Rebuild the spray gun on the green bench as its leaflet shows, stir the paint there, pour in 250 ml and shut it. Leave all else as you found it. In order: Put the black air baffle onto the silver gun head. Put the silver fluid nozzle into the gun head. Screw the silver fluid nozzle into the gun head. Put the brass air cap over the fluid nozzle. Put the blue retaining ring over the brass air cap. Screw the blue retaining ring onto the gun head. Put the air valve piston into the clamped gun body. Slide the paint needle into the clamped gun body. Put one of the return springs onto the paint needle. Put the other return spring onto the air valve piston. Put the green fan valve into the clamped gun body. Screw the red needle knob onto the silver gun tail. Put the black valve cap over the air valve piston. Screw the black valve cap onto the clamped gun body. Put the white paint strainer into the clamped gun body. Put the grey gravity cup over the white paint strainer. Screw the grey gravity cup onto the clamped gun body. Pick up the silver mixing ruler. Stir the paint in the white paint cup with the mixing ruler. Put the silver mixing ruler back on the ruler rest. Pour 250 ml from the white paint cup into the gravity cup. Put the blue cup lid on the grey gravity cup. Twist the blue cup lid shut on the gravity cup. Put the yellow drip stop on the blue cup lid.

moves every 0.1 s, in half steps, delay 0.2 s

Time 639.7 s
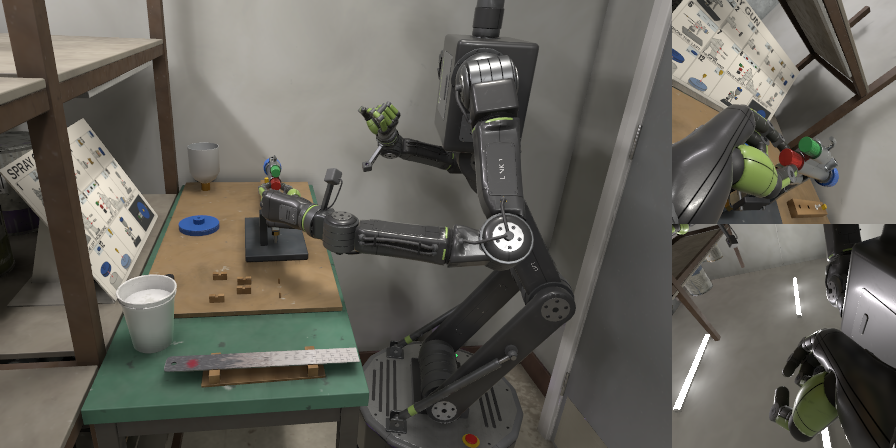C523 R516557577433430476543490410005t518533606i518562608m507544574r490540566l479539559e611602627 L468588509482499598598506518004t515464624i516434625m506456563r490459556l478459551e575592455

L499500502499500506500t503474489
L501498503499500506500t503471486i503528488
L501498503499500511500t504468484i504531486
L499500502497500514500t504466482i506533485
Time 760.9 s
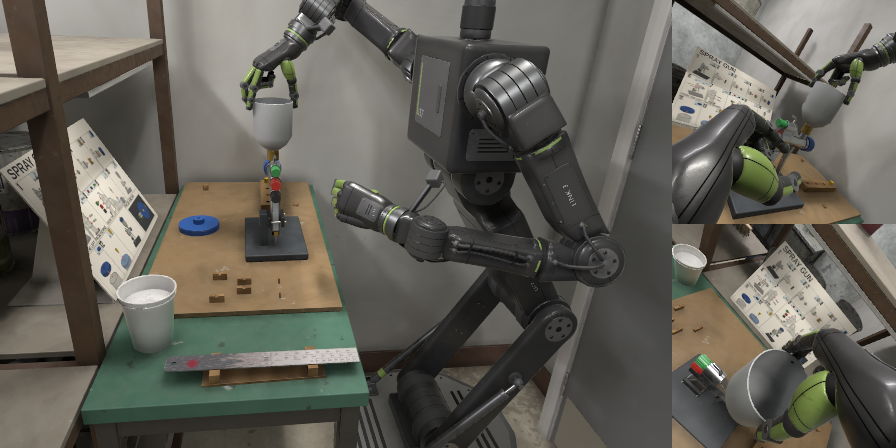C523 R462548533497600501409498458086t515496625i523601626m506595625r490540565l479539559e498493619 L506582494477515596590540515014t516474624i515433625m507456573r490460566l478461560e613595449

R498500499498558499500r500500497
R499500497500584500500i499495501m500489500r500500497l500500498
R499498497499594502500r500500497l500500498
R498498499499596502500
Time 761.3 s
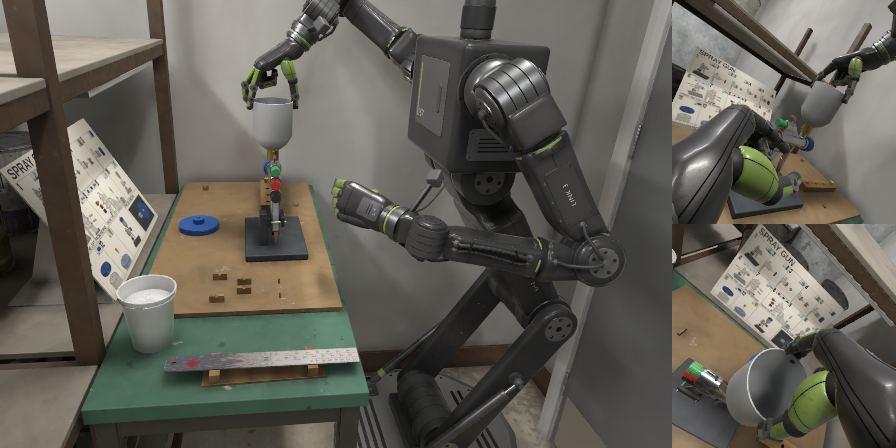C523 R462548534498600501401498484084t515498625i524598626m506595625r490540561l479539555e497490615 L506582494477515596590540515014t516474624i515433625m507456573r490460566l478461560e613595449

R498498499499596502500r500501497l500501498
R498498499497596501500
R497498501497596501500
R497498501497596501500t503517502i500498501r499501499l500501499
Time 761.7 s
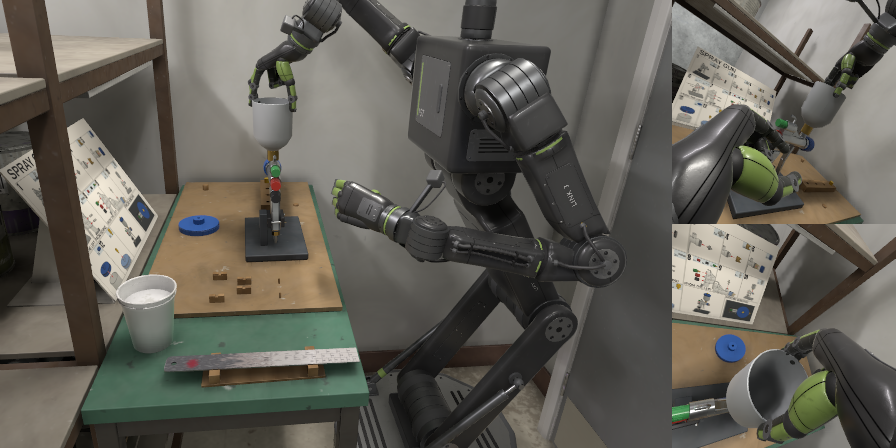C523 R462548533497600501414497551084t514497624i523598627m506594625r491540558l479540553e492482596 L506582494477515596590540515014t516474624i515433625m507456573r490460566l478461560e613595449

R499498502497596501500
R499498502497596501500
R499500502498596499500t504516502i499496501m500491500r500502499l500501499
R498500504498596499500
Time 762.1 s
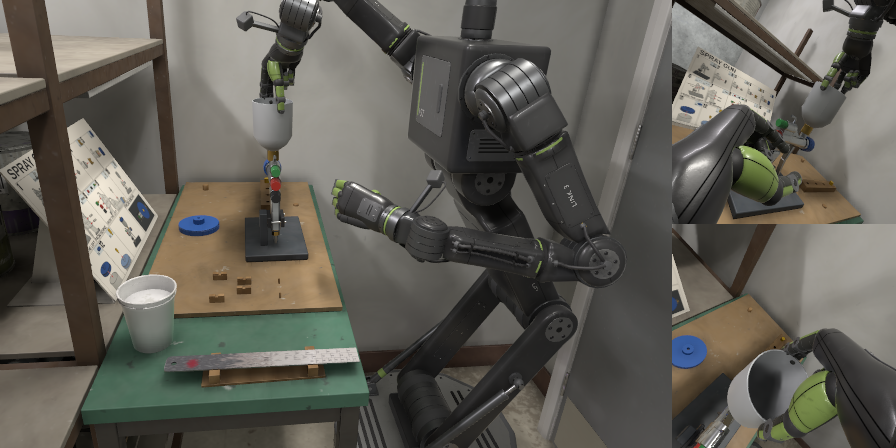C523 R462548533496600500468499595084t513497625i524599627m506594625r490541557l478541551e489482581 L506582494477515596590540516014t516474624i515433625m507456573r490460566l478461560e613595449

R498500504497596501500
R498500504497596501500
R498500504497596501500
R498498504496596503500
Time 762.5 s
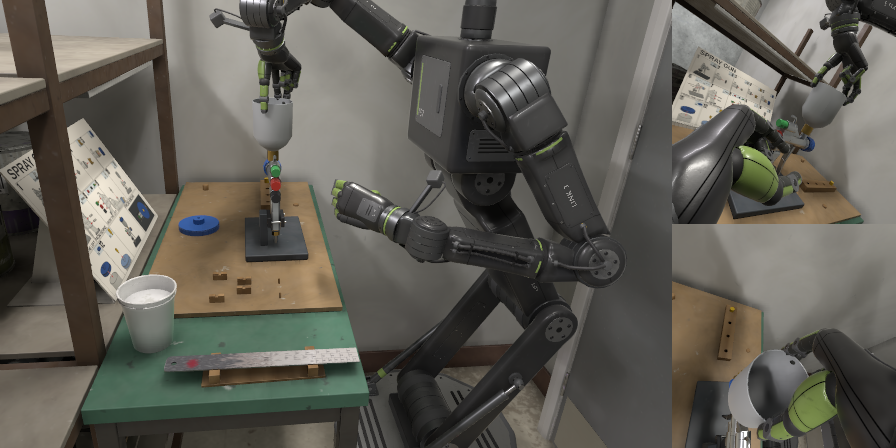C523 R462548533496600502537499593084t514497625i523599626m506595626r490543556l478542551e486485573 L506582494477515596590540516014t516474624i515433625m507456573r490460566l478461560e613595449

R500498504496596503500
R500498504495586502500t504516501
R500498504496554500500
hold
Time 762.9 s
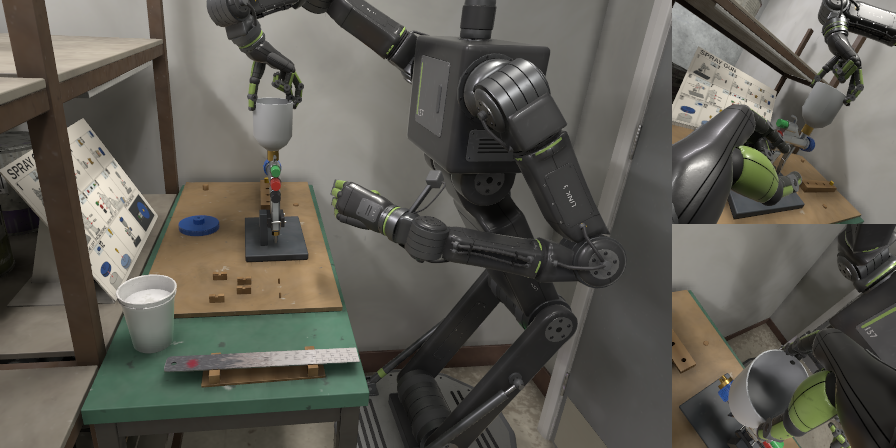C523 R462548533497600504583500555084t514497625i523599626m505595626r490543556l478542551e484488574 L506582494477515596590540516014t516474624i515433625m507456573r490460566l478461560e613595449

hold
R504498502500500500500
hold
hold
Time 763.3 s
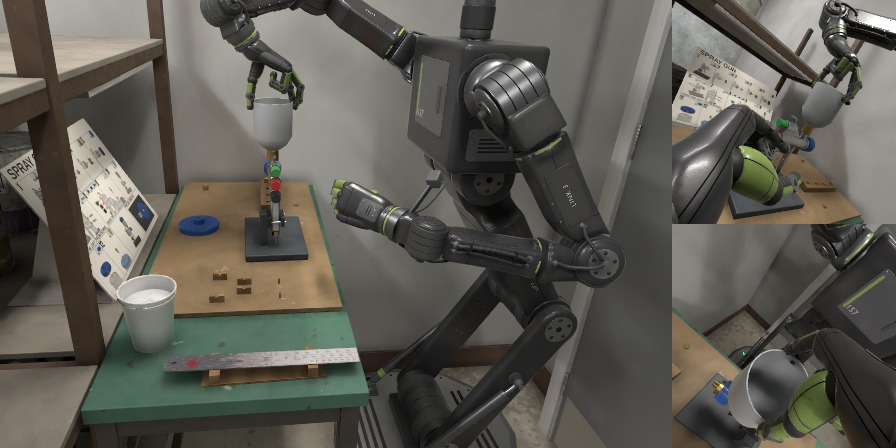C523 R462548533499600504594500534084t515497625i523599626m505595626r490543556l478542551e483489577 L506582494477515596590540516014t516474624i515433625m507456573r490460566l478461560e613595449

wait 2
Rt501509502i499498501m500495500
Rt500501500i500499500m500499500
Rt500498500i500502499m500502500
Rt500497500m500504500
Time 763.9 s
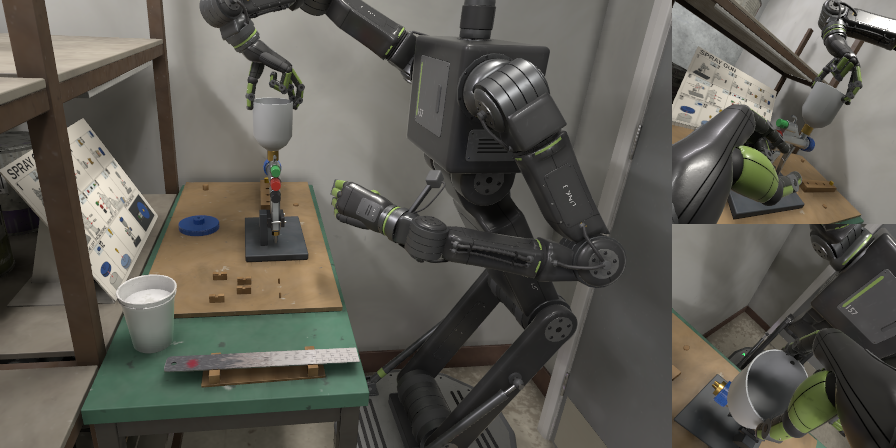C523 R462548533500600504594499534085t515496625i523599626m505594626r490543556l478542551e483489576 L506582494477515596590540515014t516474624i515433625m507456573r490460566l478461560e613595449

Rt501494499i500503499m500512500r500499502l500499501
Rt501494498i501506498r500498504l500498504
Ri501508497m501507499r500499503l501497504
Rt500498500i501509497r500499506l501499505
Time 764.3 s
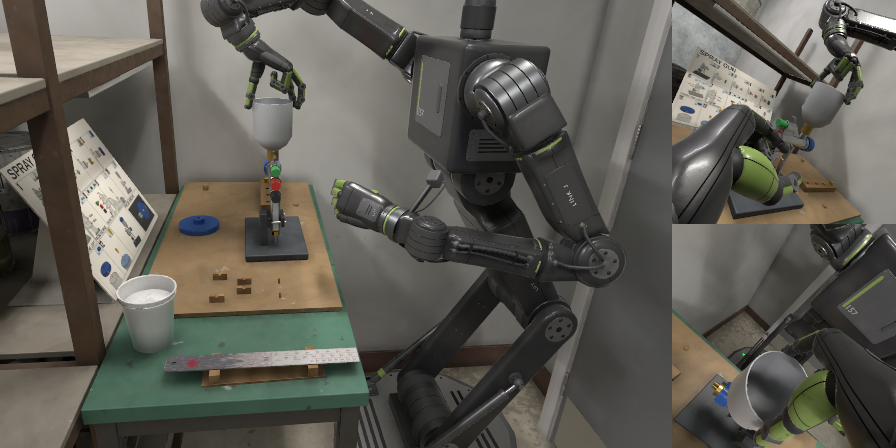C523 R462548533499600504594499534093t515491624i523599626m505600626r490543556l478542551e483489577 L506582494477515596590540515014t516474624i515433625m507456573r490460566l478461560e613595449

hold
Ri500504499r500500504l500500503
Rr500500502
Ri500499500r500500502l500500502
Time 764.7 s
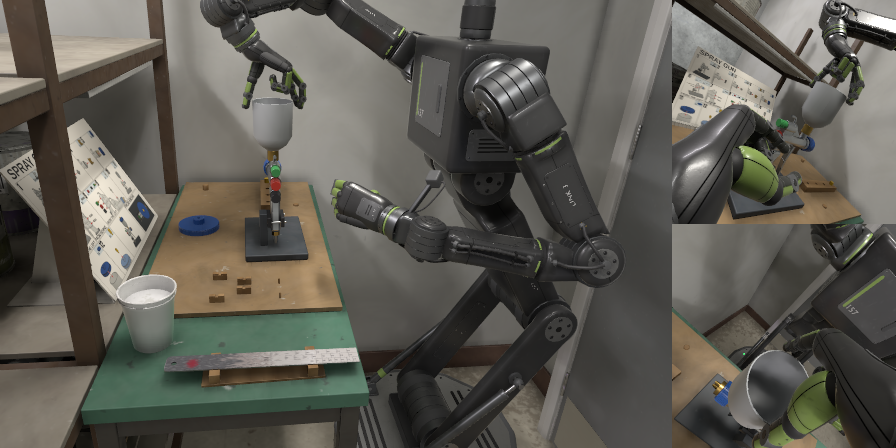C523 R462548533499600504594499534096t515487623i524606624m506607625r490541563l479540557e483489577 L506582494477515596590540515014t516474624i515433625m507456573r490460566l478461560e613595449

hold
Rr500499501l501500501
hold
hold
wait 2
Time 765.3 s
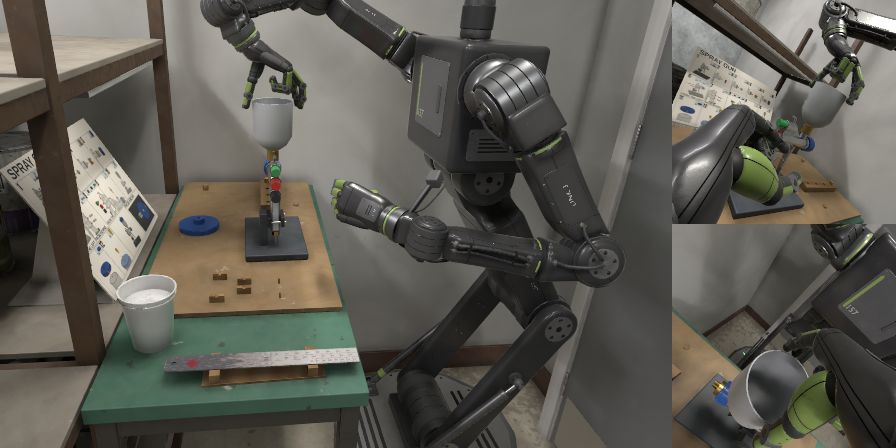C523 R462548533499600504594499534096t516487623i524606624m506607625r490540566l479539559e483489577 L506582494477515596590540515014t516474624i515433625m507456573r490460566l478461560e613595449

R501498503499480502500
R500498504499438502500
R502498505500404500500
R502498505501394498500e507488486
R501498503503392499500e520470487
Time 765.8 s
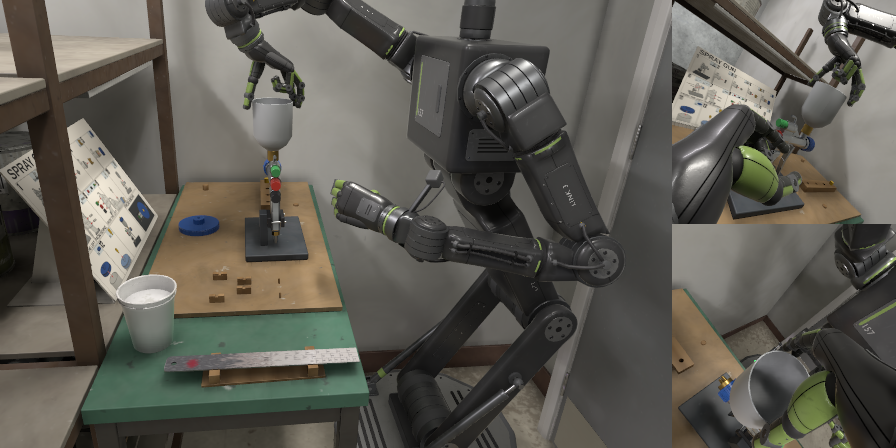C523 R462548533498600503580500560096t516487623i524606624m506607625r490540566l479539559e483489575 L506582494477515596590540515014t516474624i515433625m507456573r490460566l478461560e613595449

R501498503503392499500e526462497
R501498503503392499500e530456511
R500498504504392497500e530460526
R500498504504392497500
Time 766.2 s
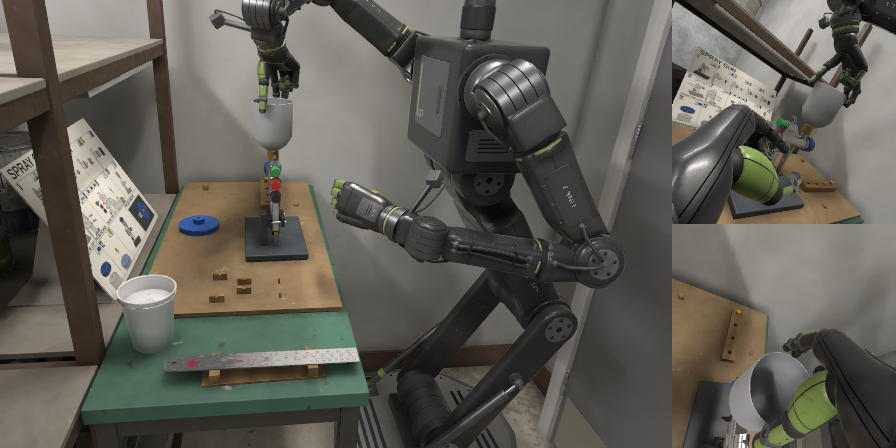C523 R461549534497600502522499598096t516487623i524606624m506607625r490540566l479539559e487484573 L506582494477515596590540515014t516474624i515433625m507456573r490460566l478461560e613595449

R501498503502392496500e518488563
R502498501501392498500
R502498501503392499500
R502498501503392499500
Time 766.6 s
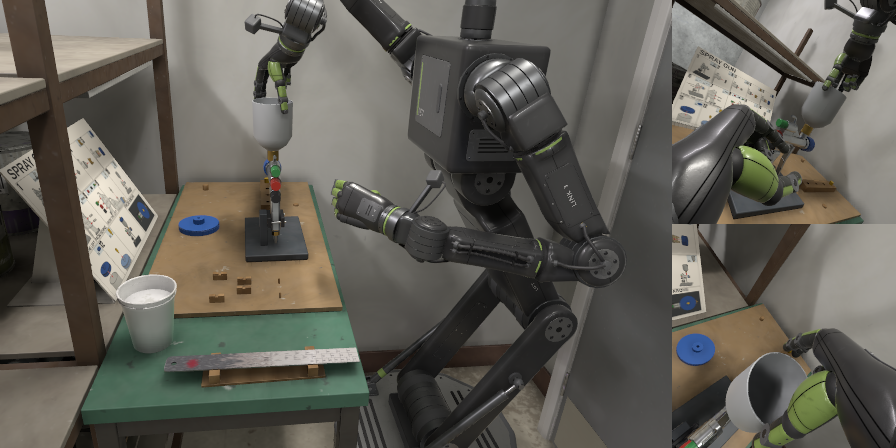C523 R461549534497600502444497583096t516487623i524606624m506607625r490540566l479539559e491478583 L506582494477515596590540515014t516474624i515433625m507456573r490460566l478461560e613595449

R500498500501392498500
R502498501502392496500
R502498501502392496500
R502498501501412498500
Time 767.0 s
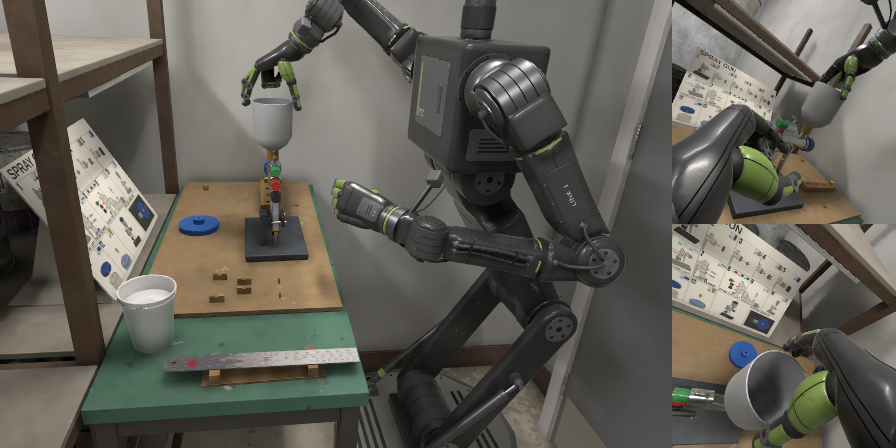C523 R461548534497600501400497507096t516487623i524606624m506607625r490540566l479539559e494484603 L506582494477515596590540515014t516474624i515433625m507456573r490460566l478461560e613595449

R500500500500454500500
hold
hold
hold
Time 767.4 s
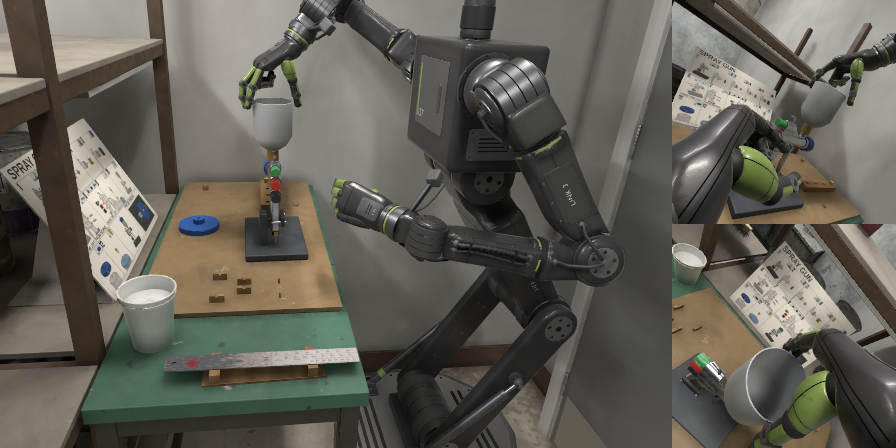C523 R461548534497600502410498457096t516487623i524606624m506607625r490540566l479539559e497494619 L506582494477516596590540515014t516474624i515433625m507456573r490460566l478461560e613595449

hold
hold
hold
hold
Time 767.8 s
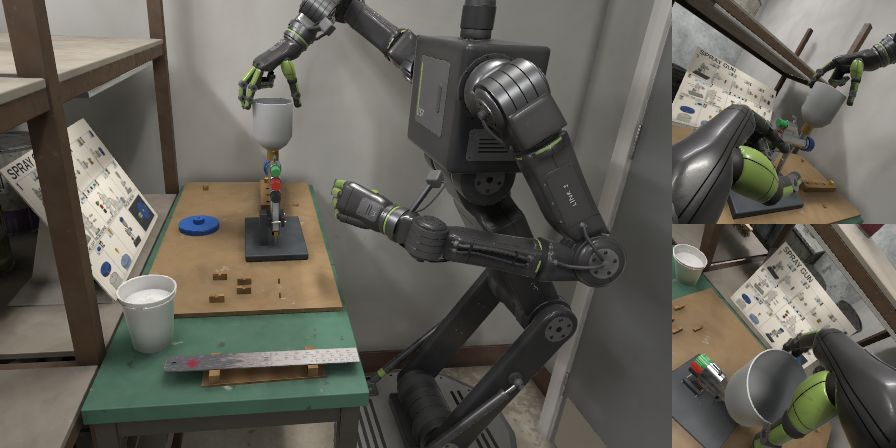C523 R461548534497600501409498458096t516487623i524606624m506607625r490540566l479539559e497495619 L506582494477515596590540515014t516474624i515433625m507456573r490460566l478461560e613595449

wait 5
Rt499505501i500497501m500497500
Rt499511501i500491501m500494500
Rt500510501i500491501m500494500
Rt500508501i500494501m500494501
Rt500502500i500494500m500494500
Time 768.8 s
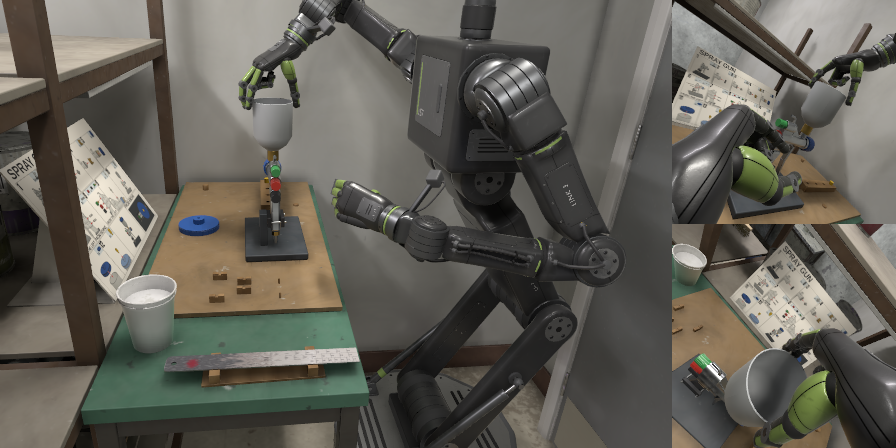C523 R461548534497600501409498458095t515493624i524601625m506604625r490540566l479539559e497495619 L506582494477515596590540515014t516474624i515433625m507456573r490460566l478461560e613595449

Ri500499500m500495500
Rm500495500
Ri500501500m500495500
Rt500505501i500497500m500499500
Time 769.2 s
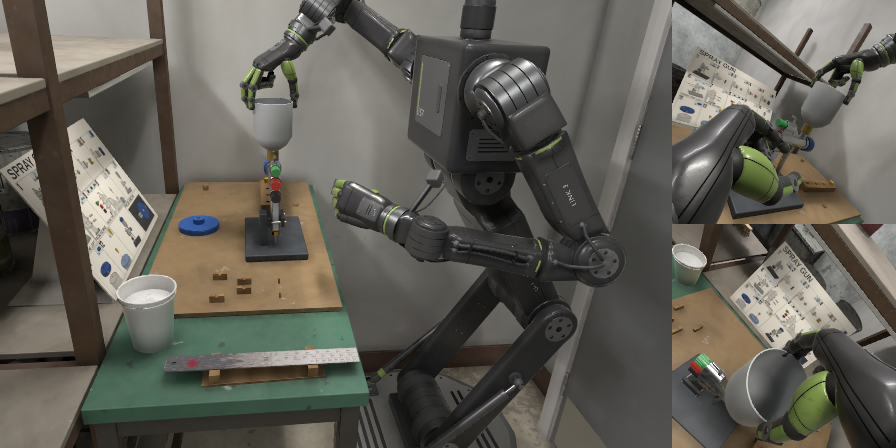C523 R461549534497600501409498458084t515497624i524596625m506596625r490540566l479539559e497495619 L506582494477515596590540515014t516474624i515433625m507456573r490460566l478461560e613595449

Rt500512501i500494501m500497500r500500499l500500499
Rt500518501i499492501m500493500r500500497l500500497
Rt501520501i499491501m500491500
Rt501520501i499490501r500500497l501500497
R500498500500528500500m500491500r500500497
R500498500498566499500l501501498
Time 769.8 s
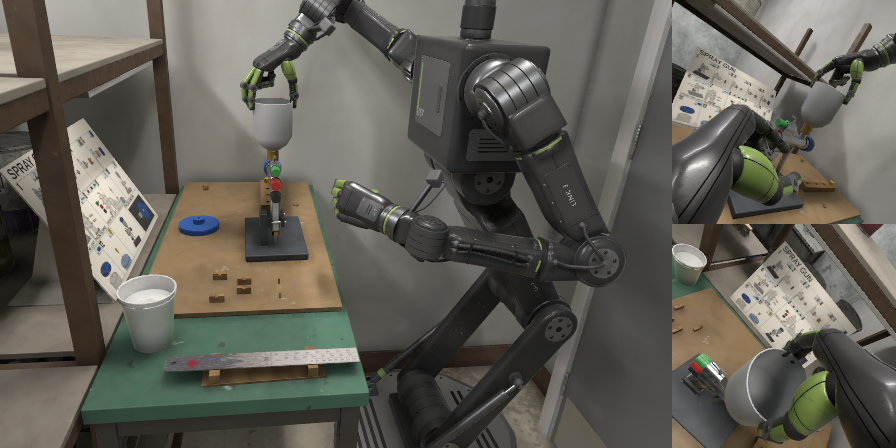C523 R461549534497600501409498458082t515499624i524596625m506595625r490540563l479539557e497495619 L506582494477515596590540515014t516474624i515433625m507456573r490460566l478461560e613595449

R501498498497588501500r500500497l500500498
R499498497499594502500
R498498499499596502500r500501497l500500498
R497498501499596502500
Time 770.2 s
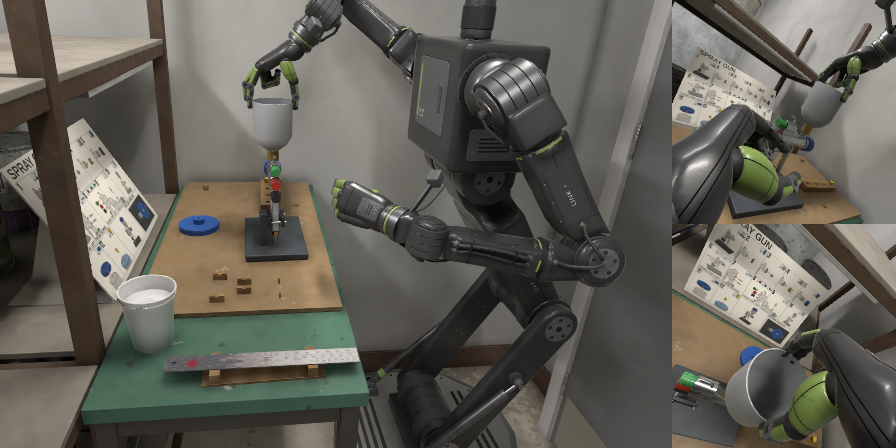C523 R462548534498600500400498496081t514498624i524595625m506595625r490540560l479540554e494489610 L506582494477515596590540515014t516474624i515433625m507456573r490460566l478461560e613595449

R497498501499596502500
R497498501497596501500t504520501i499492501r499501499l500501499
R497498501497596501500
R497498501499596502500
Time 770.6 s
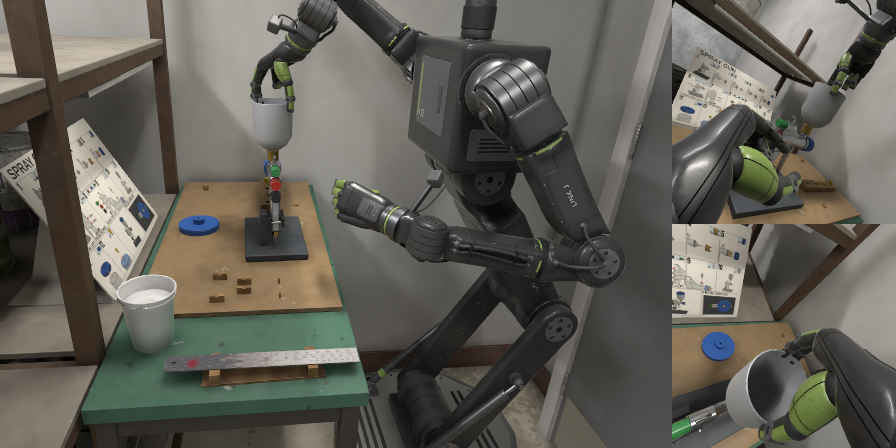C523 R462548534497600500421498561081t513498624i524594625m506594625r491541558l479540552e490483591 L506582494477515596590540515014t516474624i515433625m507456573r490460566l478461560e613595449

R497498501499596502500t506521501r500501499l500501499
R496498503497596501500
R498498504497596501500
R498498504497596501500
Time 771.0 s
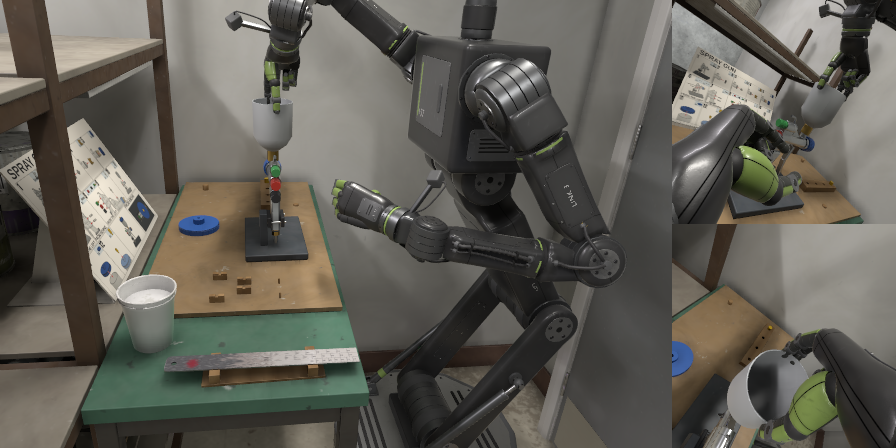C523 R462549533496600501488499599081t513498624i523595626m506594625r490542556l478541551e487484578 L506582494477515596590540516014t516474624i515433625m507456573r490460566l478461560e613595449

R498498504496596500500
R497498505495596502500
R499498506496596503500
R500498504496596503500t507520501r500501500
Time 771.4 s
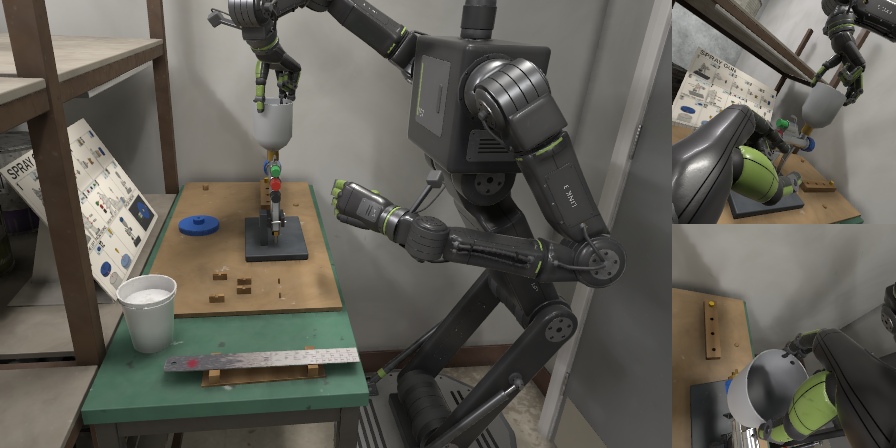C523 R462549533497600502555500583081t513498624i523595626m506594625r490542556l478542551e484488574 L506582494477515596590540516014t516474624i515433625m507456573r490460566l478461560e613595449

R500498504497582501500
R499498506497546501500
hold
hold
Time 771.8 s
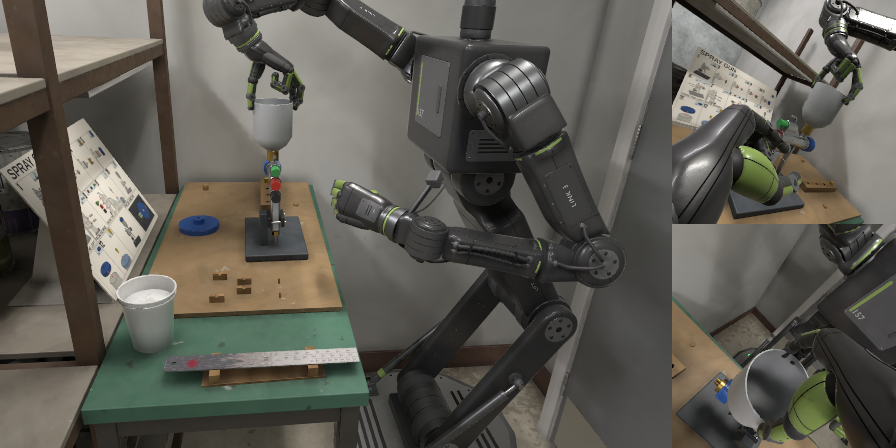C523 R462549533498600504593500536082t514498624i523595626m506594625r490543556l478542551e483490577 L506582494477515596590540516014t516474624i515433625m507456573r490460566l478461560e613595449

hold
R503498504500500500500
hold
hold
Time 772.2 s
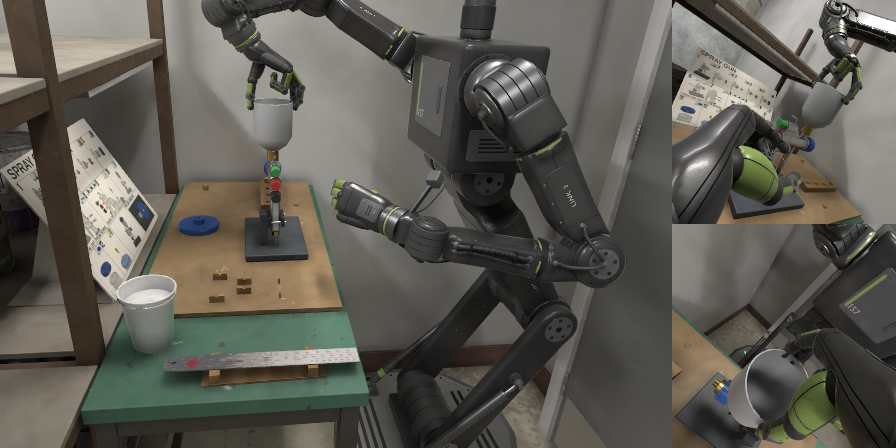C523 R462549533498600504594500534082t515498624i523595626m506594625r490543556l478542551e483490578 L506582494477515596590540516014t516474624i515433625m507456573r490460566l478461560e613595449

R502498505t503520501
Rt502514501i499494501m500495500
Rt501504500i500498500m500498500
Rt500499500i500501500m500501500
Rt500497500i500504500m500503500
Rt501495500i500505500m500506500
Rt501491499i500507500m501512500r500498504l500499501
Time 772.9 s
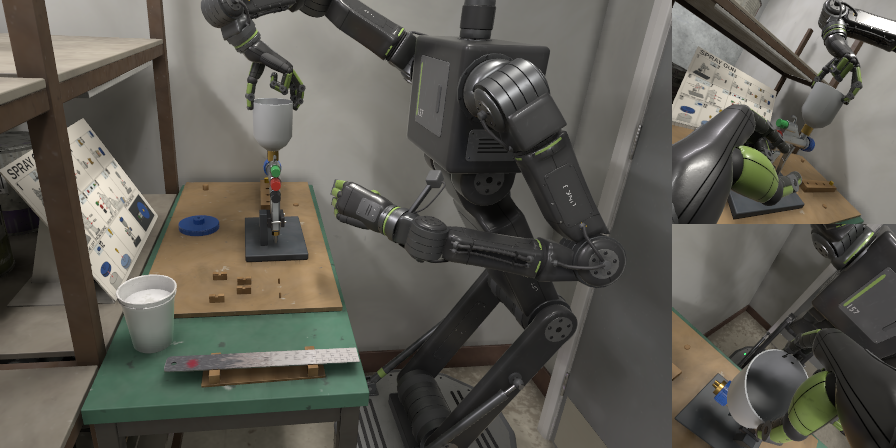C523 R462549532499600504594500534083t515497624i523595625m505594625r490543556l478542551e483490577 L506582494477515596590540515014t516474624i515433625m507456573r490460566l478461560e613595449

Rt500493499i500507499m501509500r500499504l501498505
Rt500497499r500500505l500499504
Rr500499505l501498504
Rr500499505l501498503
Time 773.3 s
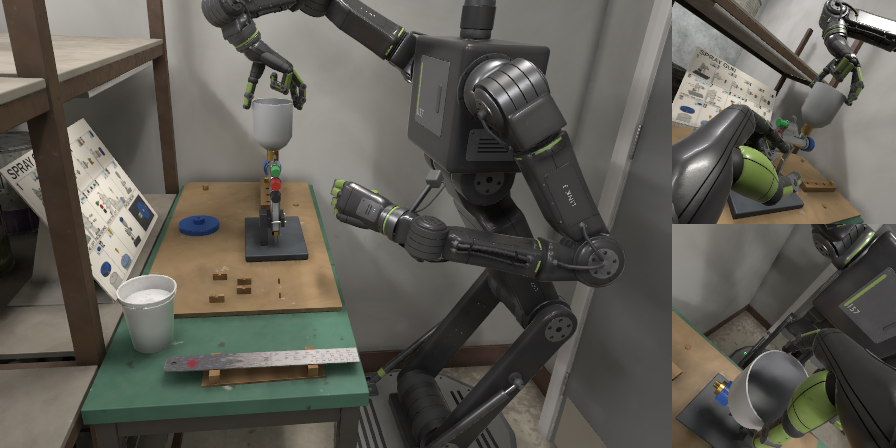C523 R462549533498600504594500534096t516487623i523604625m506606625r490541559l478540553e483490578 L506582494477515596590540515014t516474624i515433625m507456573r490460566l478461560e613595449

R503498504497490501500r500499503l501499503
R502498505497452501500r500500502
R501498507499414502500e510480476
R502498505503394499500l500500501e516470472
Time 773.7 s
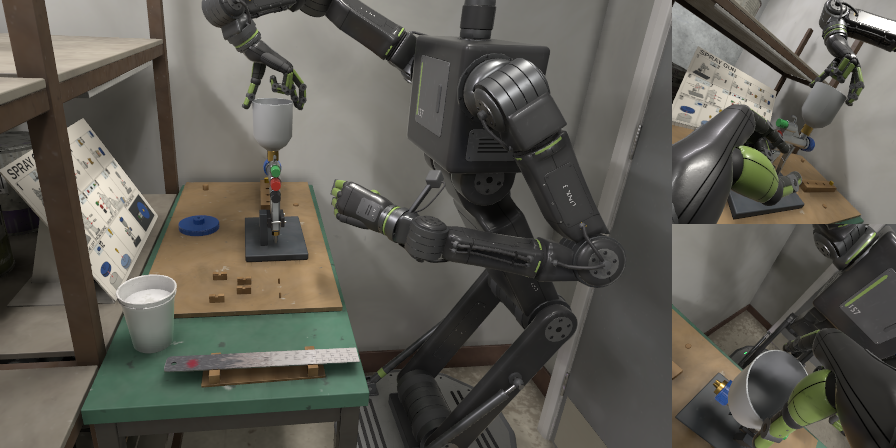C523 R462549533498600503593501537096t516487622i523605625m506606625r490540565l479538558e483490578 L506582494477515596590540515014t516474624i515433625m507456573r490460566l478461560e613595449

R503496504503390499500
R503496504503392499500e521470497
R499498506503392499500e533456505
R500498504503392499500e538452514
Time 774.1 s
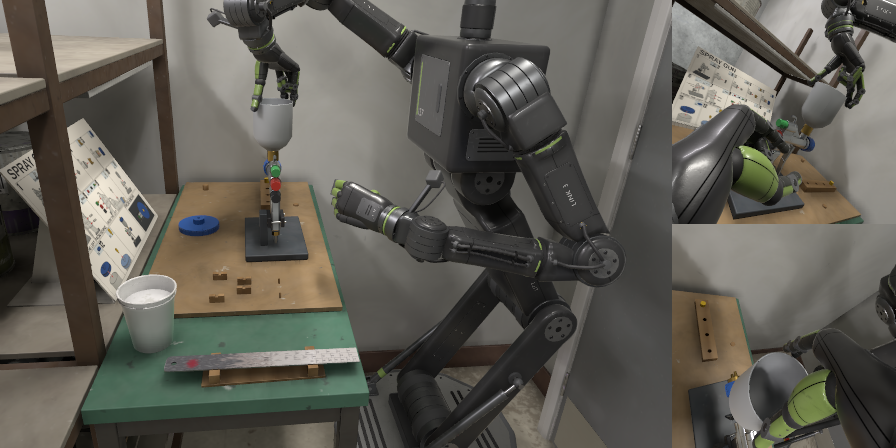C523 R462549534497600501546500589096t516487622i523605625m506606625r490541566l479538559e485486574 L506582494477515596590540515014t516474624i515433625m507456573r490460566l478461560e613595449

R500498504504392497500t499501501
R501498503504392497500e521484557
R499498502503392499500
R501500503503392499500
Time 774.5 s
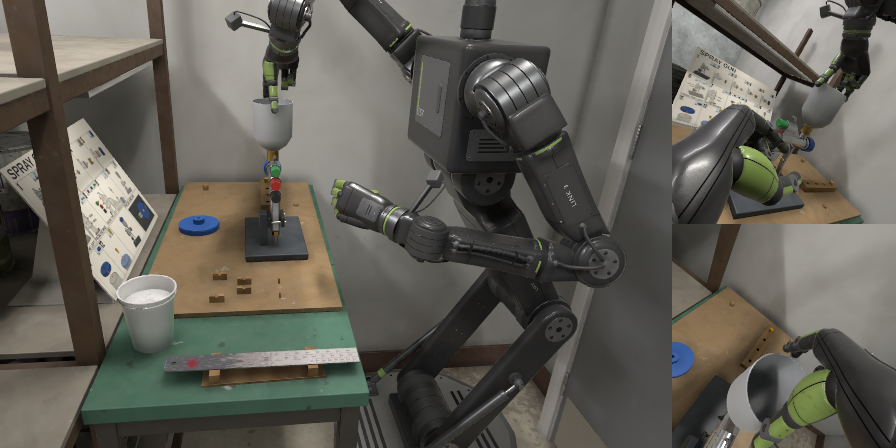C523 R461548534497600501468498595096t516487622i523605625m506606625r490541566l479538559e491478578 L506582494477515596590540515014t516474624i515433625m507456573r490460566l478461560e613595449

R501500503501392498500t499502500
R500498500501392498500
R500498500501392498500t500501500
R503500499501392498500
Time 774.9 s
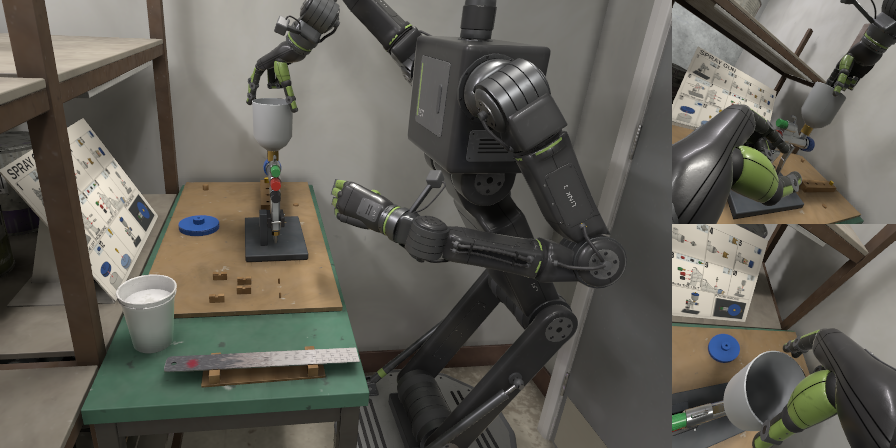C523 R461549534497600501409497542096t515488623i523605625m506606625r490541566l479538559e494480596 L506582494477515596590540515014t516474624i515433625m507456573r490460566l478461560e613595449

R503500499501402498500e523558589
R500498500500440500500t500499500
hold
hold
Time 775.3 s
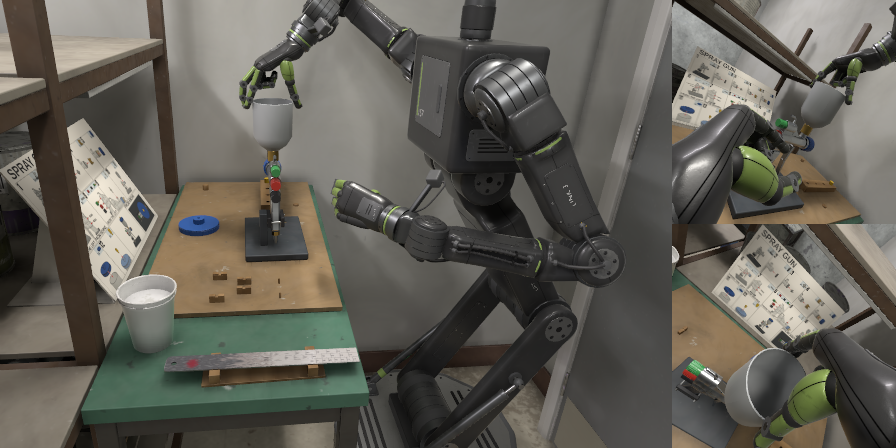C523 R462549534497600501406498466096t515489623i523605625m506606625r490541566l479538559e498491617 L506582494477515596590540515014t516474624i515433625m507456573r490460566l478461560e613595449

hold
hold
Rt500504501i501498500m500499500
Rt500508502i501495501m500495500
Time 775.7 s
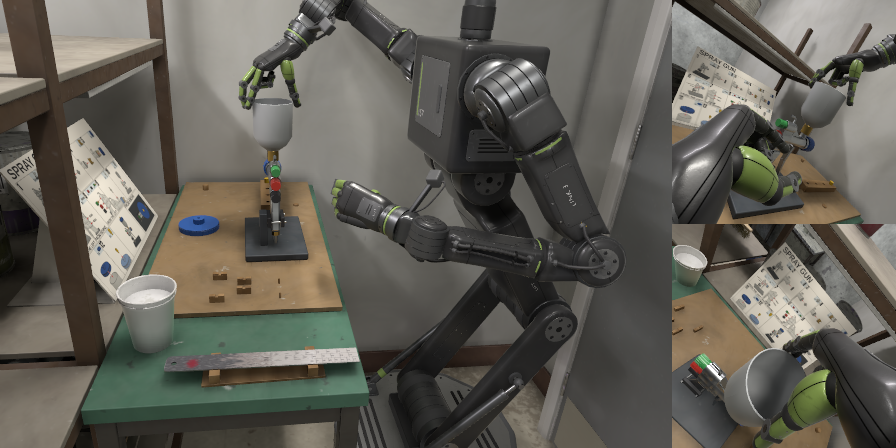C523 R461548534497600501409498458096t515488623i523605625m506606625r490541566l479538559e499493619 L506582494477515596590540515014t516474624i515433625m507456573r490460566l478461560e613595449

Rt500508501i500496500
Rt500504501i500503499m500495500
Rt500500501m500495500
Rm500495500
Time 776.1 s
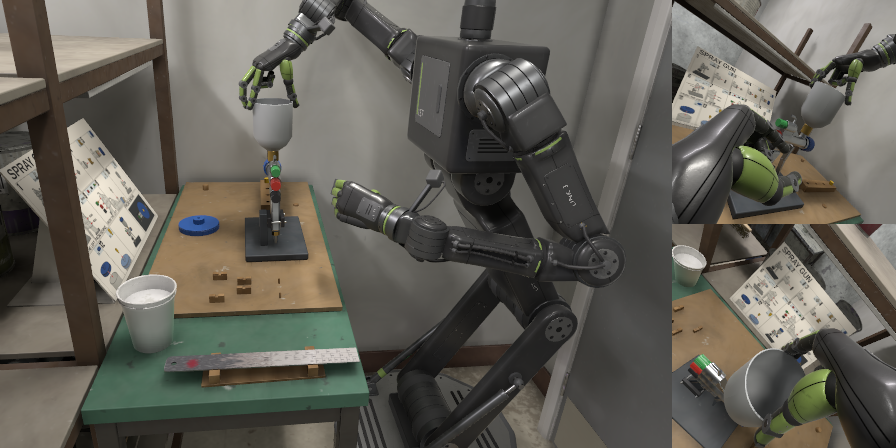C523 R461548534497600500409498458095t515491623i524600626m506602625r490541566l479538559e499493619 L506582494477515596590540515014t516474624i515433625m507456573r490460566l478461560e613595449

Rm500495500
Rm500495500
Rm500495500
Rt500505501i500501500m500498500l500501500
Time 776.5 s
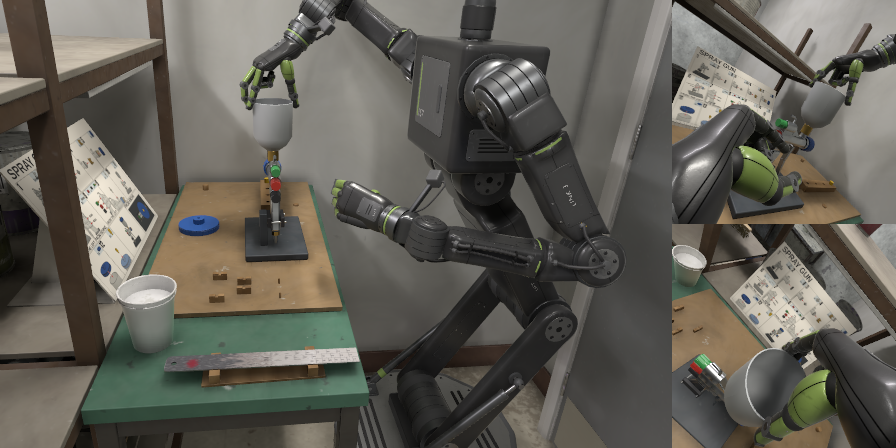C523 R461548534497600501409498458092t515492624i524602626m506596625r490541566l479538559e499493619 L506582494477515596590540515014t516474624i515433625m507456573r490460566l478461560e613595449

Rt500511502i500497501m500496500r500500498l500501498
Rt500517503i500494502m500492500r500500497l501500497
Rt500514502l501500497
R502498501500510500500t500513502i500494501m500490500r500500497l501501498
R500498500500526500500r500500497l500500498
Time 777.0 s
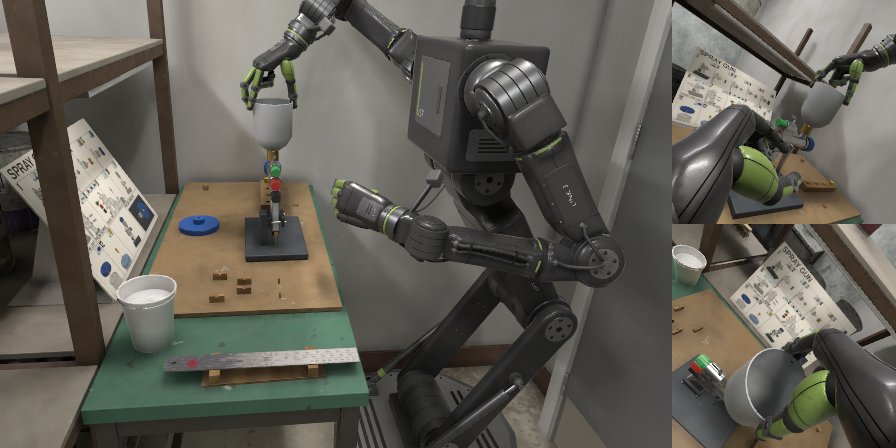C523 R461548534497600501409498458086t515497625i524600626m506595625r490541563l479539557e499493619 L506582494477515596590540515014t516474624i515433625m507456573r490460566l478461560e613595449

R501498498500536500500i499495501m500489500l500500498
R501498498500540500500i499497501r500500497l500500498
R502498501500540500500
R502498501500540500500t502513502r500501497l500501498
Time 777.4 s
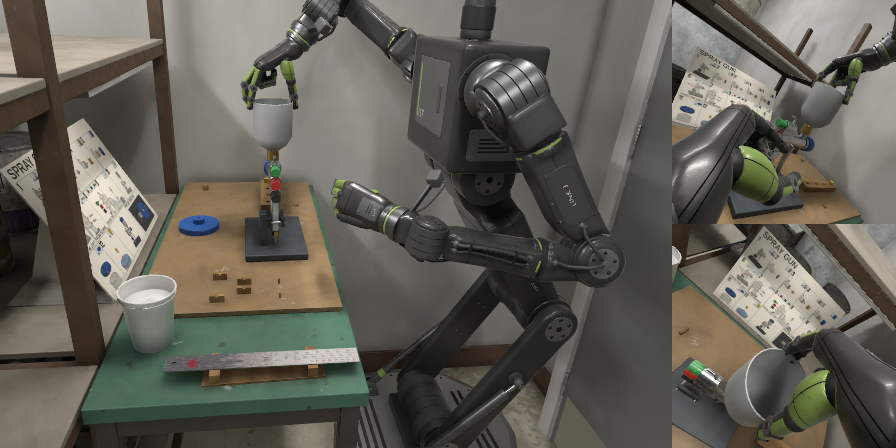C523 R462548534498600501403498477085t514497625i524598626m506595625r490540560l479539554e498491616 L506582494477515596590540515014t516474624i515433625m507456573r490460566l478461560e613595449

R501500498500540500500
R501500498500540500500
R500498500500538500500t502513502m500491500r499501499l500501499
R500500500500538500500
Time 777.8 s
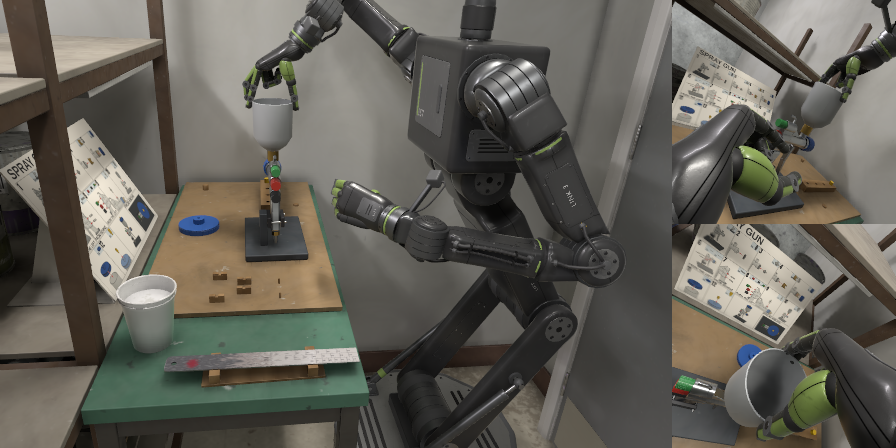C523 R462548534498600501400497506085t514497625i524599626m506595625r491541557l479540552e495486608 L506582494477515596590540515014t516474624i515433625m507456573r490460566l478461560e613595449

R500500500499540502500
R501500498498540499500r500501499
R498500499498540499500
R498500499500540500500
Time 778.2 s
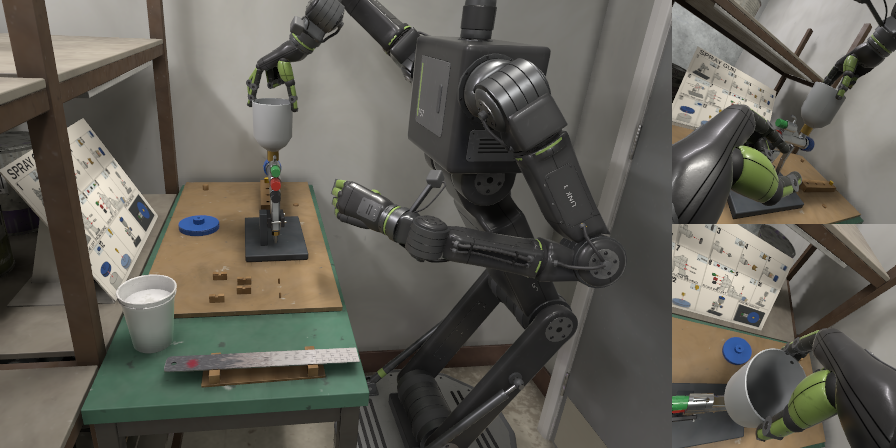C523 R462548534497600500406497534085t515497625i524599626m506595626r490542557l478541551e494483600 L506582494477515596590540515014t516474624i515433625m507456573r490460566l478461560e613595449

R500498500500540500500
R500498500498540499500
R498500499498540499500
R498500499500540500500t503514502i499496501
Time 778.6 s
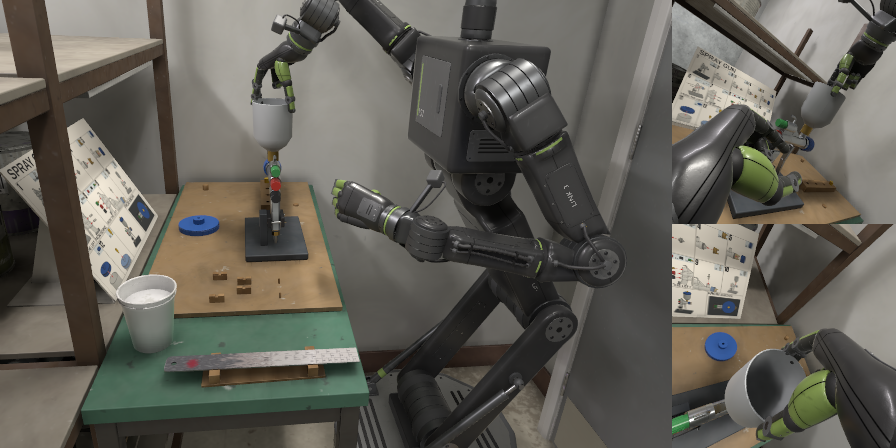C523 R462548534497600500420498560085t514496625i524599627m506594626r490543556l478541551e492481592 L506582494477515596590540515014t516474624i515433625m507456573r490460566l478461560e613595449

R500498500499538502500
R500498500497538501500
R500500500498540499500
R498500499498540499500
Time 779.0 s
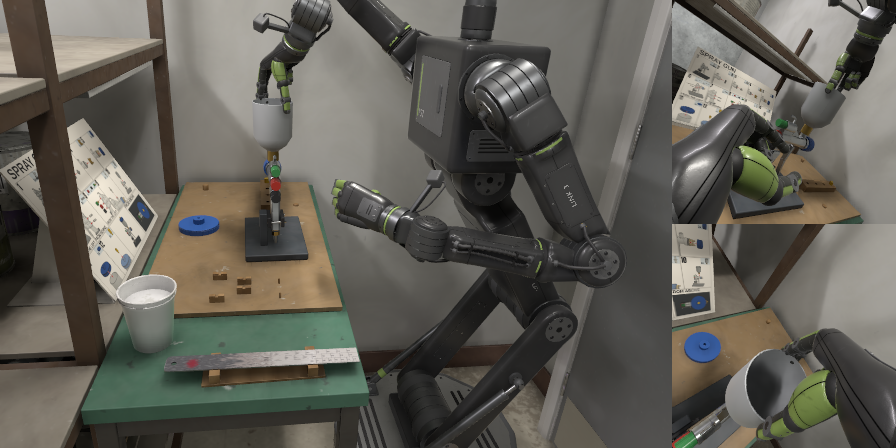C523 R462548534496600500441497580085t515497625i523599627m506595626r490543556l478541551e491480585 L506582494477515596590540515014t516474624i515433625m507456573r490460566l478461560e613595449

R498498499498540499500
R500498500498540499500
R498500499498540499500
R497500501497540501500
